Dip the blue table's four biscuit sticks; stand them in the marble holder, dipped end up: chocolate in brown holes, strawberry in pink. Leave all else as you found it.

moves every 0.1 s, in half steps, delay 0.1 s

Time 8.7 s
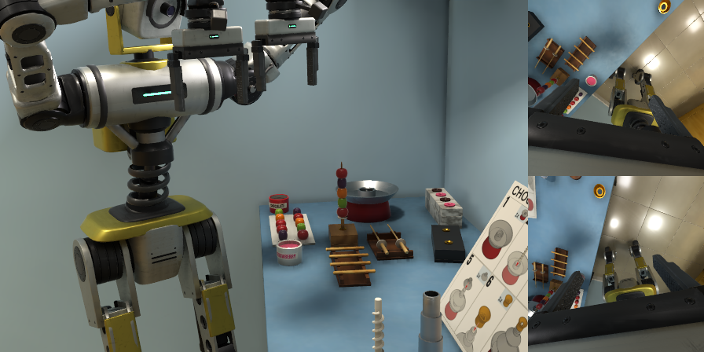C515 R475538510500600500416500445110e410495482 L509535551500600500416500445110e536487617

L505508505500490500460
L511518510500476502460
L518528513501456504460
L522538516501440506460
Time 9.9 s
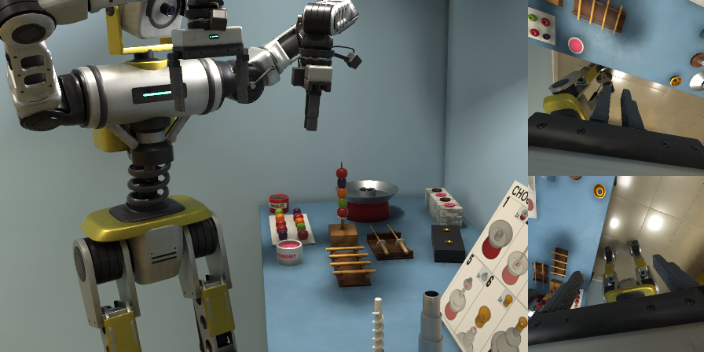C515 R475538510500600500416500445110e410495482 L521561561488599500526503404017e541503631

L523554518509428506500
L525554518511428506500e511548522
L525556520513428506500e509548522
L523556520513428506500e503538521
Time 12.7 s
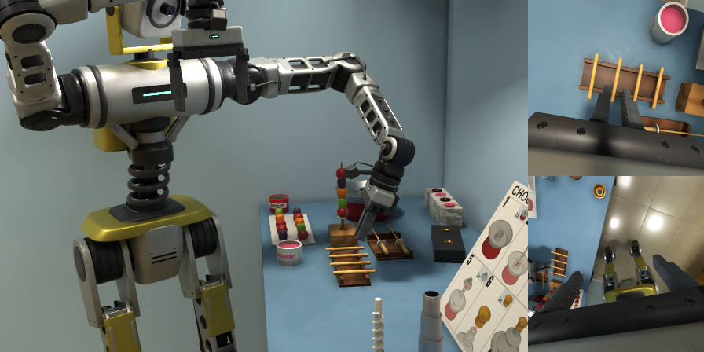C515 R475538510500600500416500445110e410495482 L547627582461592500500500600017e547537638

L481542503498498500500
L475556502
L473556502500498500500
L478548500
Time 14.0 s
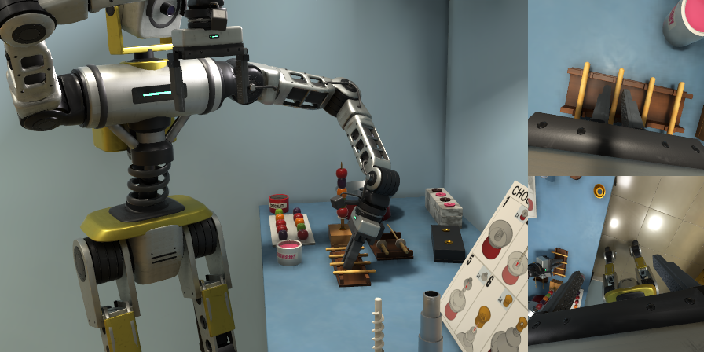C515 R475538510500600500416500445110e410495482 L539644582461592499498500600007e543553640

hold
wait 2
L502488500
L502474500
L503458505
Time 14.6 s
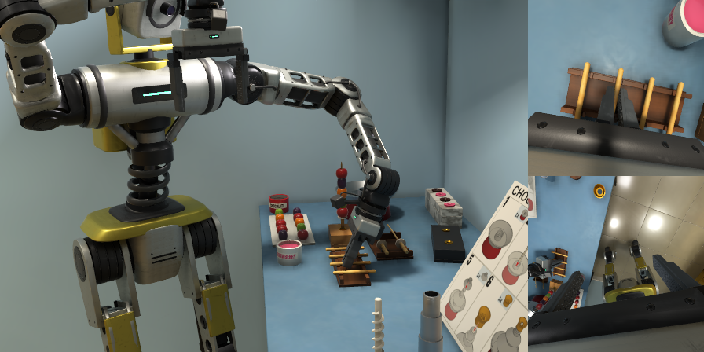C515 R475538510500600500416500445110e410495482 L539643582461592499498500600007e544550640

L508446513
L521436530
L534430548498500500500
L548432567496500497500
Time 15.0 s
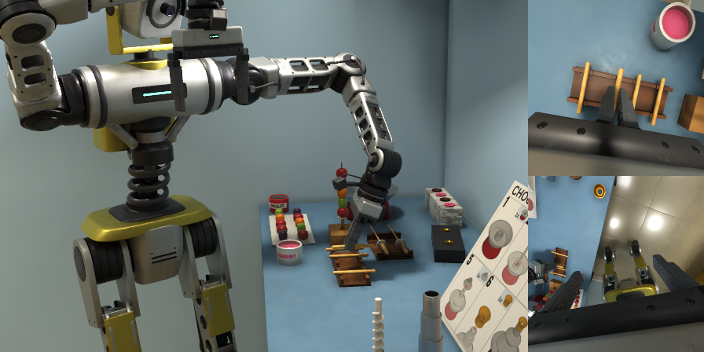C515 R475538510500600500416500445110e410495482 L542630587461592499499501600007e548525635

L557436581499500496500
L560444591501500496500
L557452597503500496500
L552460602505502497500
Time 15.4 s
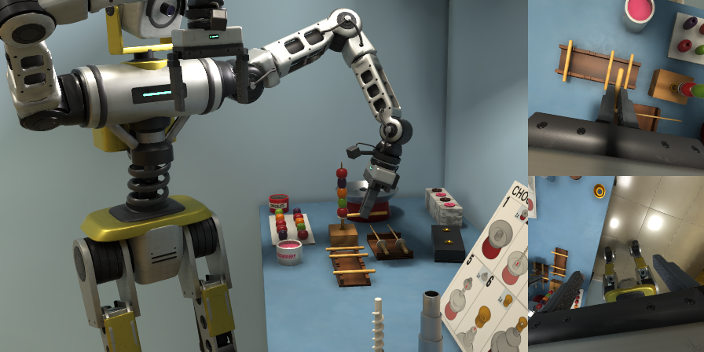C515 R475538510500600500416500445110e410495482 L555617605464593498498501600007e542507635

L547464607506502499500
L540468614508502501500
L531472617512504502500
L519476619513504506500
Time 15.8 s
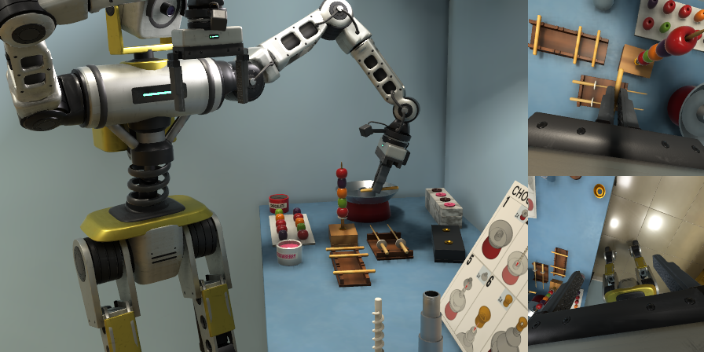C515 R475538510500600500416500445110e410495482 L564610629465594503499497600007e538503638

L506478621512502510500
L490482622513502516500
L476484622513502520500
L458484617510502526500
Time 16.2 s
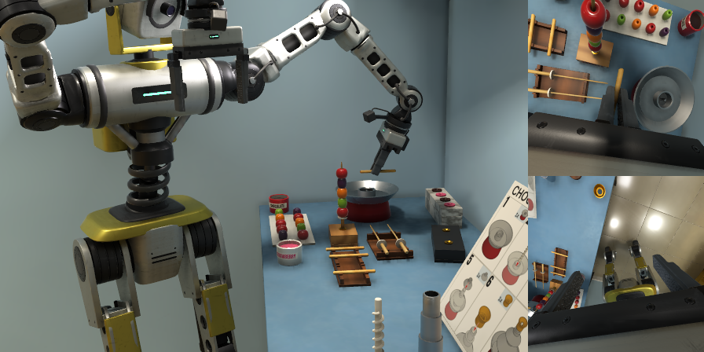C515 R475538510500600500416500445110e410495482 L564605655456589512502488599007e538506640

L443486610509502530500
L428488602507500532500
L417492594502498535500
L409496584498498536500
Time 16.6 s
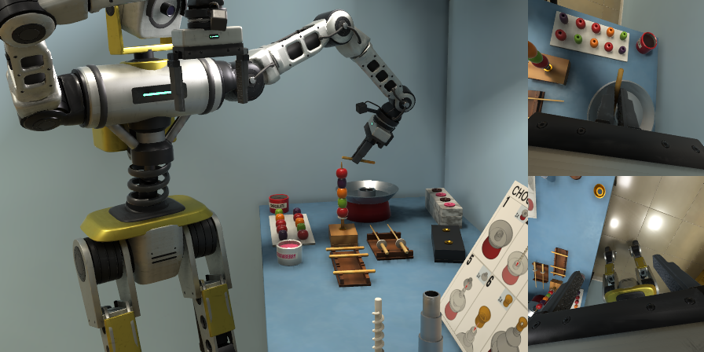C515 R475538510500600500416500445110e410495482 L551602678438577516505483598007e540513642

L402502577498496536500
L397506570496496534500
L394512561493494531500
L393520555491494531500
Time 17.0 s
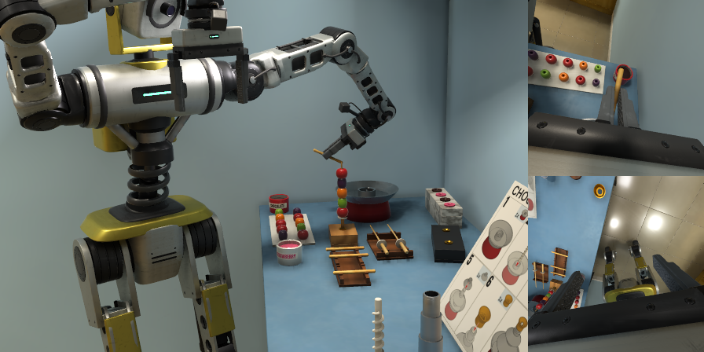C515 R475538510500600500416500445110e410495482 L530603694420558512506488599007e542526644

L396530550489494529500
L406540541490494523500
L415546534491494519500e471602517
L435546524492496513500
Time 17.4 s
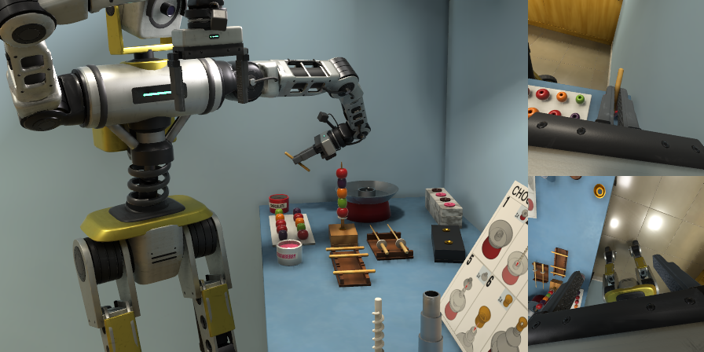C515 R475538510500600500416500445110e410495482 L509610704409542503502497600007e541548645

L450542520495496507500
L470532509497498504500
L489518504
hold
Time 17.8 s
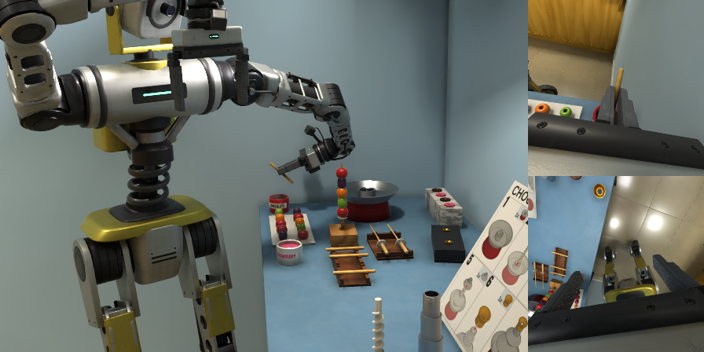C515 R475537510500600500416500445110e410495482 L500618707407538500500501600007e534558649

hold
L500500500
hold
L498502500
L486512500
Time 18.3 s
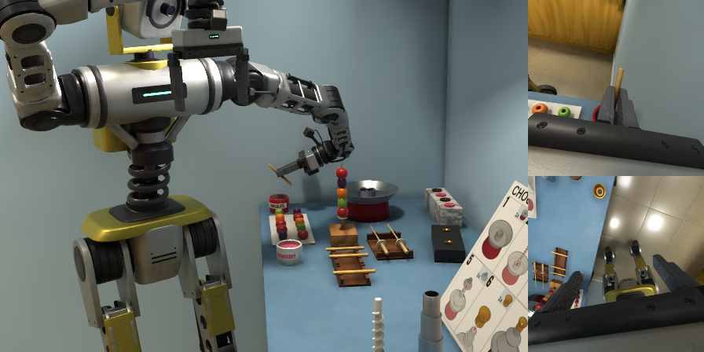C515 R475538510500600500416500445110e410495482 L499619707407538500500500600007e534558649

L470524499
L464534500502500500500
L465540500
L478544500
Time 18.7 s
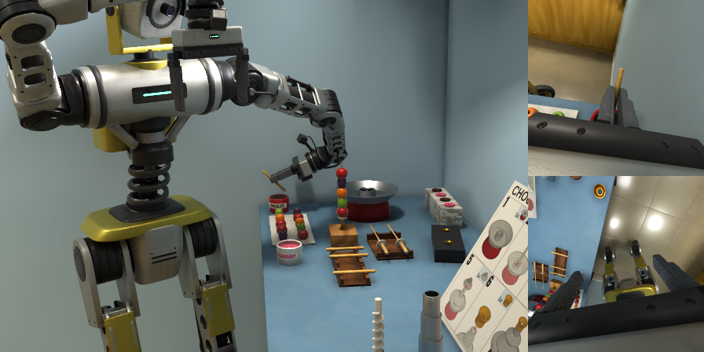C515 R475538510500600500416500445110e410495482 L492626707407537500500500600007e532563650

L492544501
L498534500
L500524500
L500512500
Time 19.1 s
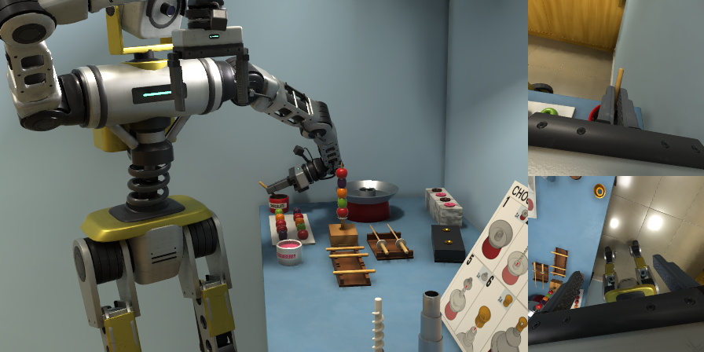C515 R475538510500600500416500445110e410495482 L491633707407537500500500600007e525569651

hold
L500492500
L500480500
L502468500
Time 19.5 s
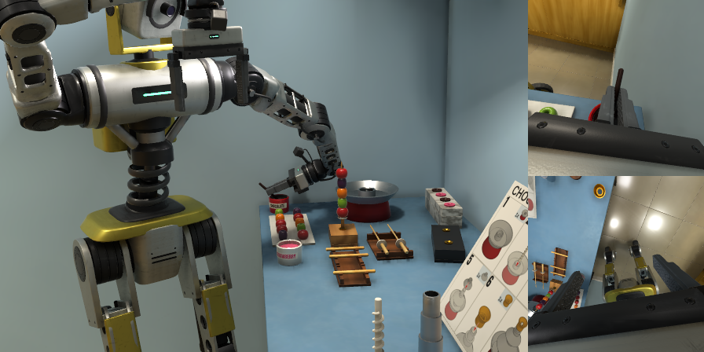C515 R475538510500600500416500445110e410495482 L491632707407538500500500600007e527568651

L500464500
L500468498
L500474500
L500486500
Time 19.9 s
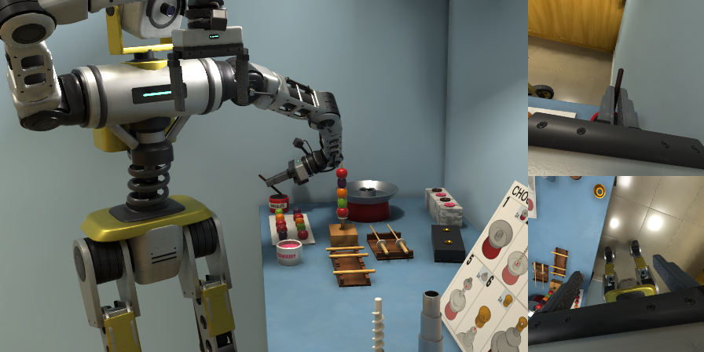C515 R475538510500600500416500445110e410495482 L491625707407538500500500600007e533561650

L500496500
hold
hold
L508490499502500498500
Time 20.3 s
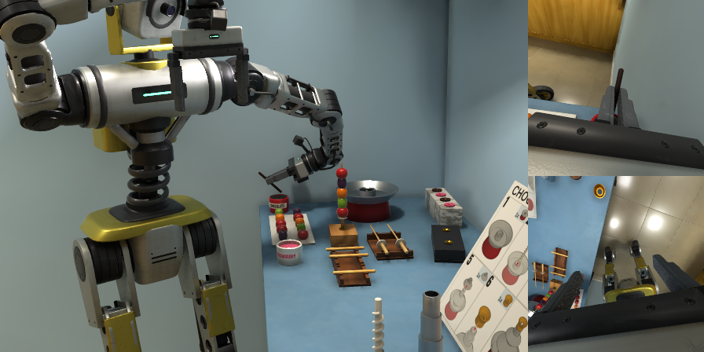C515 R475538510500600500416500445110e410495482 L491624707407538500500500600007e533561650

L521478497505500493500
L545468495513502480500
L570464493524502465500
L592468493531500450500
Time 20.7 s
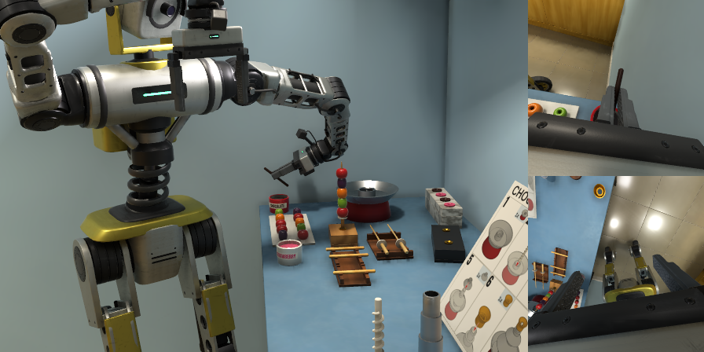C515 R475538510500600500416500445110e410495482 L501618706414550506500489599007e540547646

L605476491534500443500
L611484492536498441500
L613490493535496439500
L615494493533494437500
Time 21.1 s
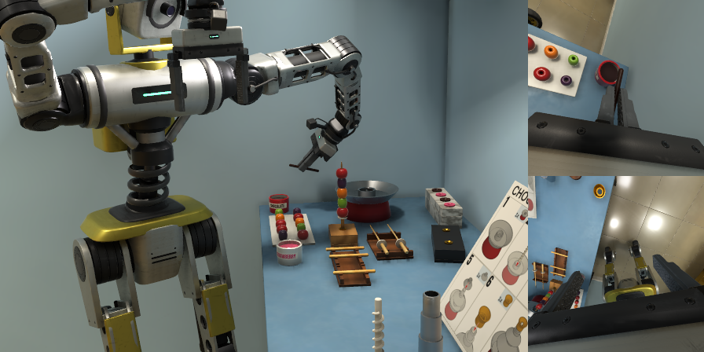C515 R475538510500600500416500445110e410495482 L524614704443579522489466593007e544522640

L615496493533494437500
L614496495531494436500
L617496493529494436500
L617496493527494436500
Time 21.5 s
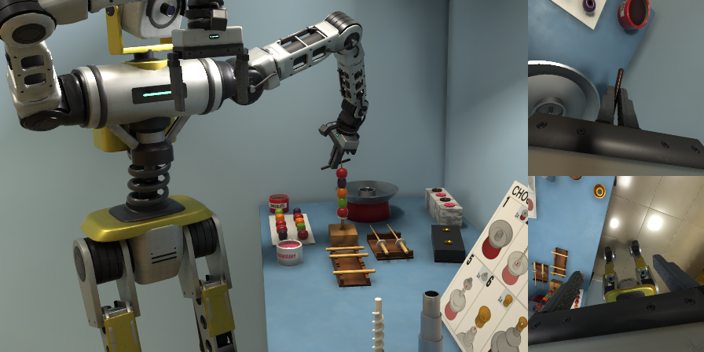C515 R475538510500600500416500445110e410495482 L549613703483590540465456583007e544511634

L615496493525496435500
L615496493523496433500
L613498493521496433500
L613500493519498432500
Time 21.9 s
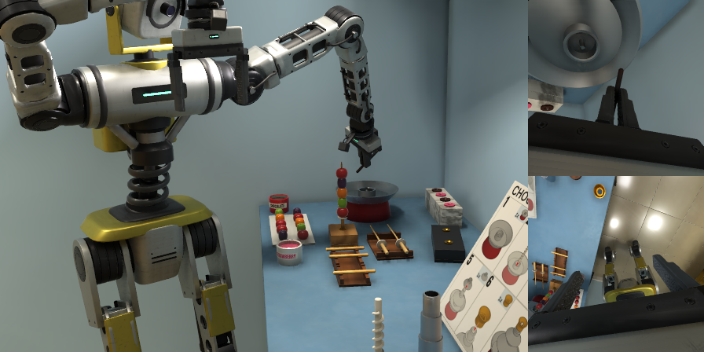C515 R475538510500600500416500445110e410495482 L574613701524580555442466574007e544510632

L611504492518498430500
L605512491515500432500
L597520490515500438500
L577526491511502449500
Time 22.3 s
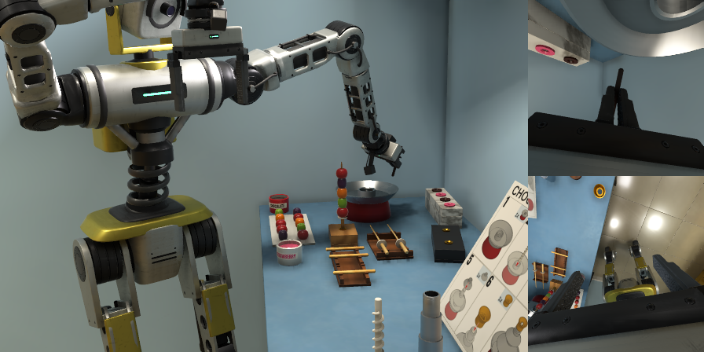C515 R475537510500600500416500445110e410495482 L596615699556553564430490570007e545521638

L554526495508502463500
L531522497506502479500
L515516496
L504508499
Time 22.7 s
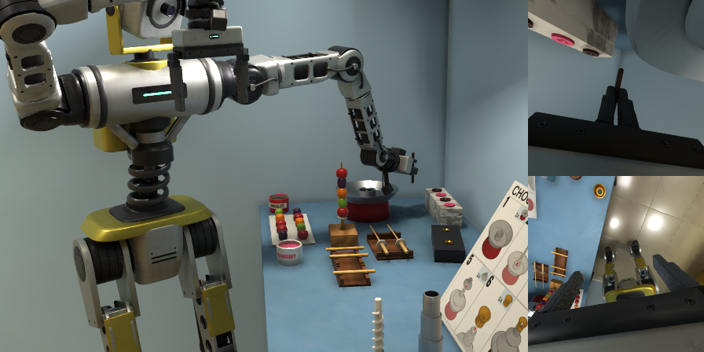C515 R475538510500600500416500445110e410495482 L604619698565539565429500571007e545533641

hold
L500502500
hold
hold
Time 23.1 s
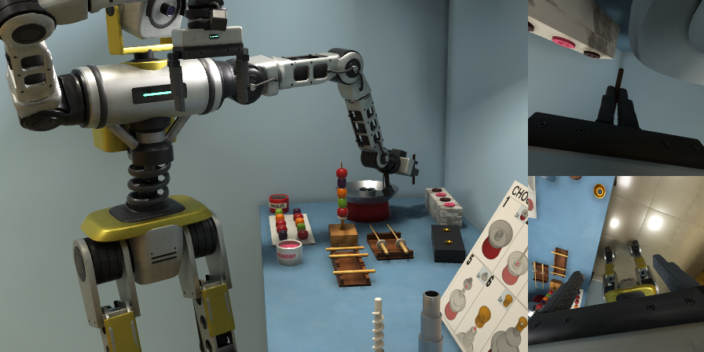C515 R475538510500600500416500445110e410495482 L604620698565539565429500571007e545533641

hold
L514502498
L531502497
L545504495
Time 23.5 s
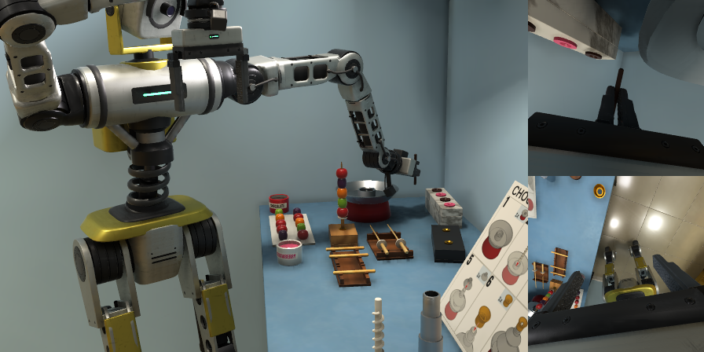C515 R475538510500600500416500445110e410495482 L607620698565539565429500571007e545535641

L552506494
L553504497500500498500
L549504496
L537504496
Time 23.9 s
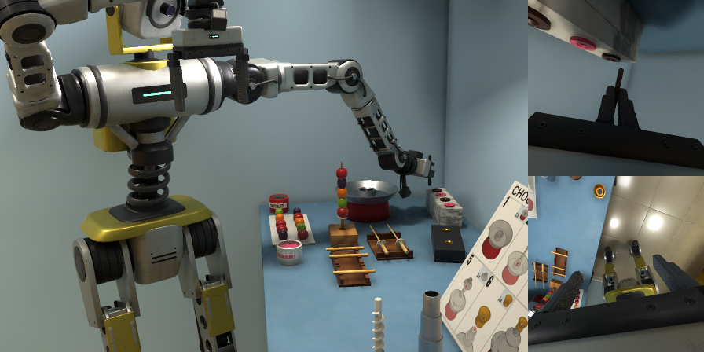C515 R475538510500600500416500445110e410495482 L618621697565539565429500571007e544542641

L525504498
L512508498
L504516499
L500522500
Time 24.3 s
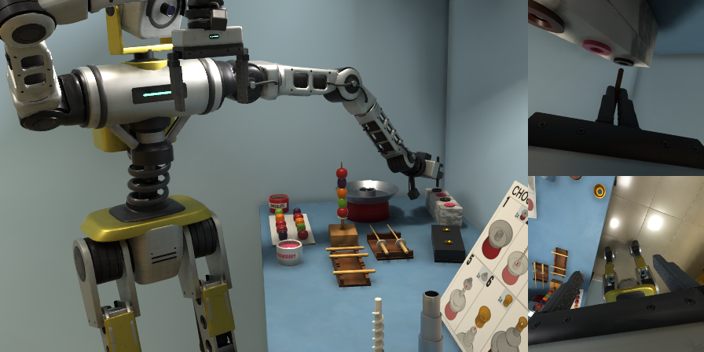C515 R475538510500600500416500445110e410495482 L622623696565539565429500571007e544546641

L500524500
L500524500
L500524500
L500520500
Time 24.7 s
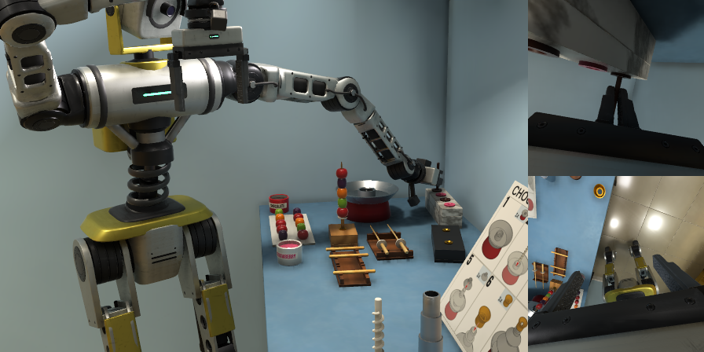C515 R475538510500600500416500445110e410495482 L622628696565539565429500571007e543552641

L500516500
hold
hold
hold
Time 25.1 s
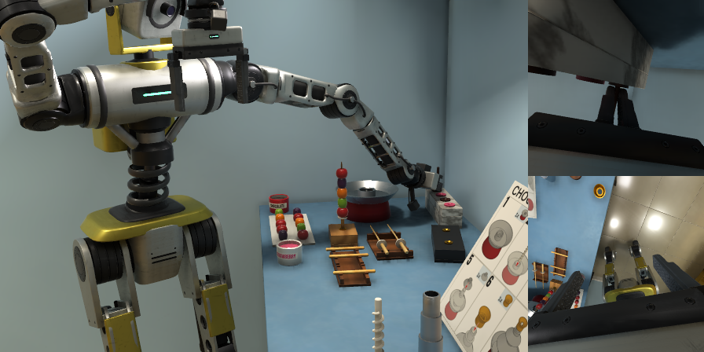C515 R475538510500600500416500445110e410495482 L622630696565539565429500571007e542555640

L500500500500500500521
hold
hold
hold
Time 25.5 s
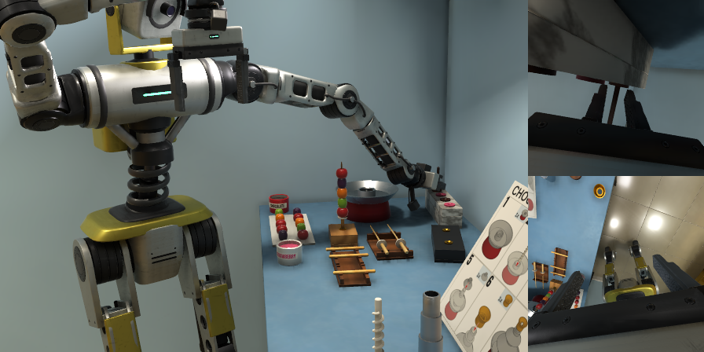C515 R475538510500600500416500445110e410495482 L622630696565539565429500571028e542555640

hold
L495496495
L490490488
L483478481
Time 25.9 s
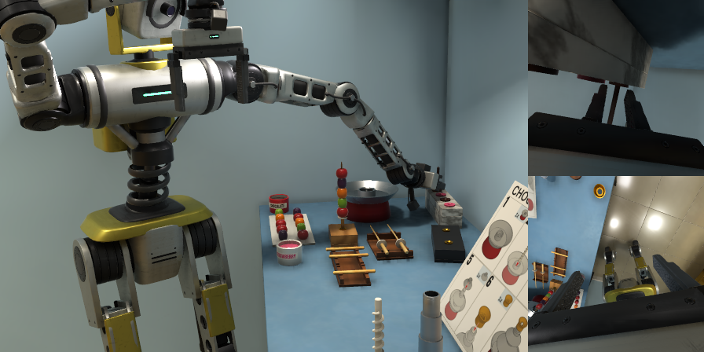C515 R475538510500600500416500445110e410495482 L621629695565539565429500571028e543552641

L474468473498500500500
L467458464488494498500
L463454455476486496500
L455456442462476496500
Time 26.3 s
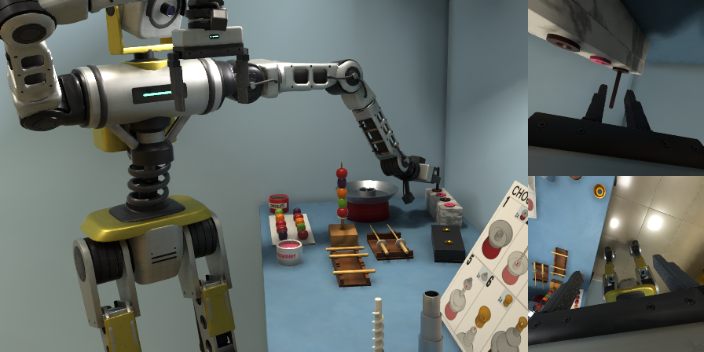C515 R475538510500600500416500445110e410495482 L613620686562545564425510565028e545535641

L445466430450468494489
L440476423446460493500
L439486419446454493500
L439492417450450496500
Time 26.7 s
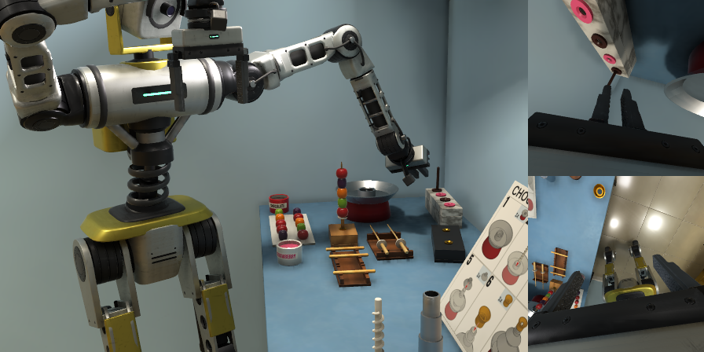C515 R475538510500600500416500445110e410495482 L601615672548564560413531537017e543515639

L437496416452448496500
L437498418456444497500e480466509
L437500416458442499500
L435502416464440500500
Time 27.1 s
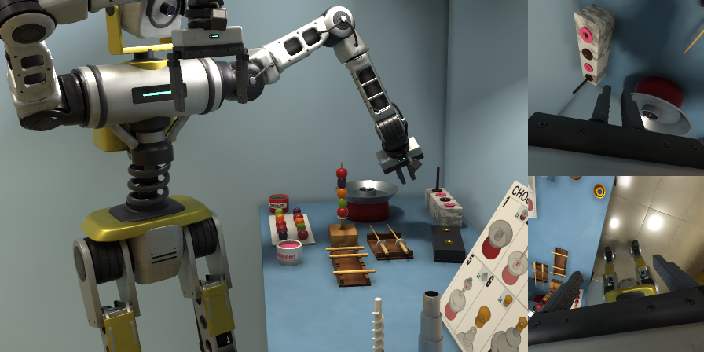C515 R475537510500600500416500445110e410494482 L588614654527581551408538489017e539507640

L435504416467436503500
L437504416471434505500
L437504416475434506500
L437504416480434509500
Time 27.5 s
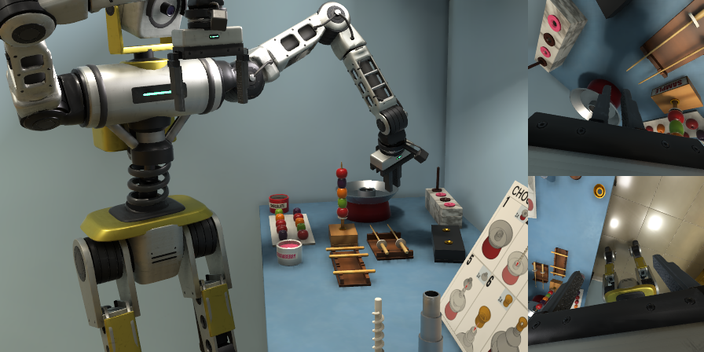C515 R475538510500600500416500445110e410494482 L574615636503592540425529440017e538507642

L437506416484432511500
L437510416488432512500
L437514418493432515500
L438520423497434518500
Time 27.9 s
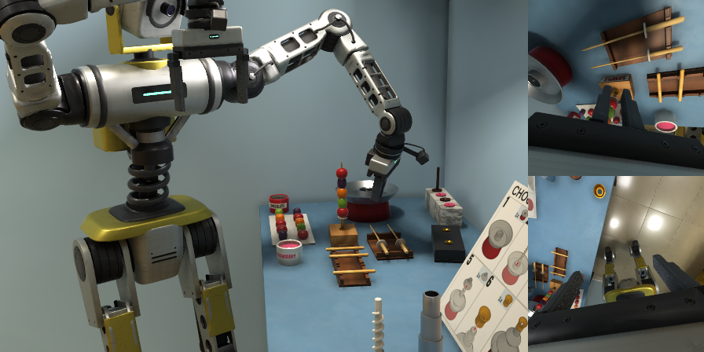C515 R475538510500600500416500445110e410494482 L560617619477594527462517409017e540513642

L443526426501438518500
L453530439503448517500
L465532456504462513500
L476528472503476509500
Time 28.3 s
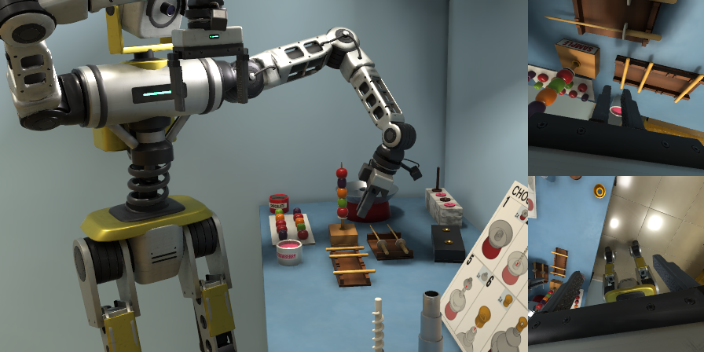C515 R475538510500600500416500445110e410494482 L549623605458589516497516401017e544524641

L488520486
L497510495500498500500
hold
hold
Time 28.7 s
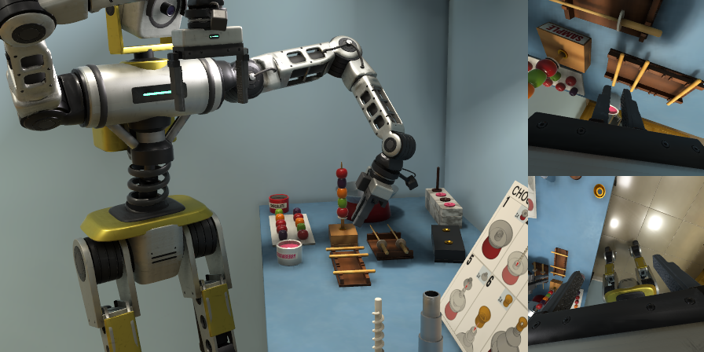C515 R475538510500600500416500445110e410494482 L548625604456588515502517401017e545527641

L489522502500500500500
L477546506
L470560511
L467562513
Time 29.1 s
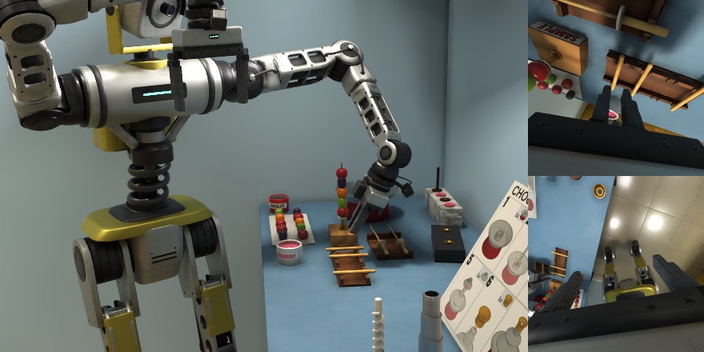C515 R475538510500600500416500445110e410494482 L544634605456588515502517401017e545532640

L472554510
L479542507
L487528504
L491518505
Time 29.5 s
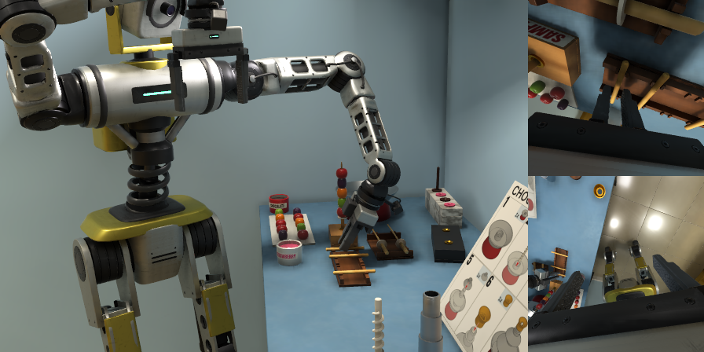C515 R475538510500600500416500445110e410494482 L539643606456588514502517401017e546538639

hold
L500502500
hold
L500500498500500500490
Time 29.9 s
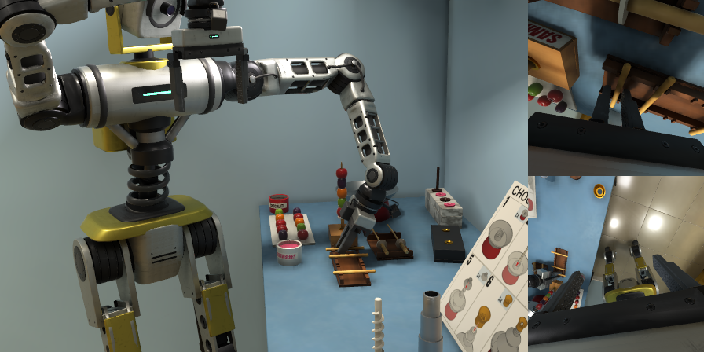C515 R475538510500600500416500445110e410494482 L538644607456588515502517402017e546538639

hold
L500500500
hold
hold
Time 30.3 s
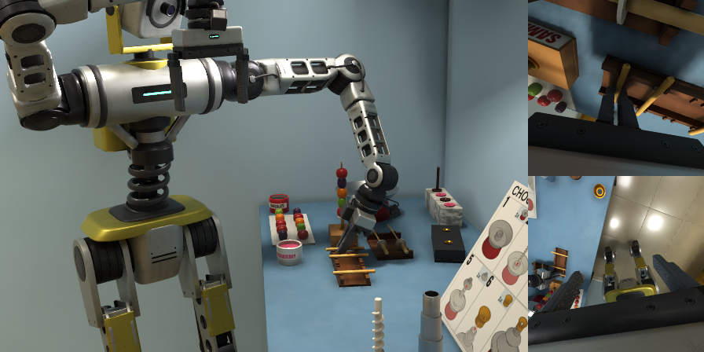C515 R475538510500600500416500445110e410494482 L538644607456588515502517401007e546538639

hold
L500488500
L498472500
L489454502501504506500
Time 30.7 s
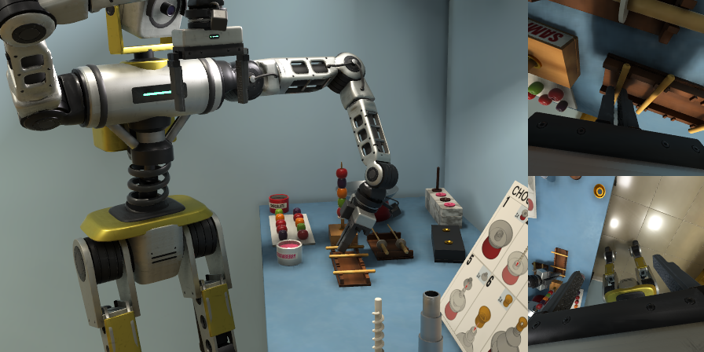C515 R475538510500600500416500445110e410494482 L538641607456588515502517402007e546536640

L479444507503510519500
L459442513504520537500
L442444517505530554500
L434450517504532563500
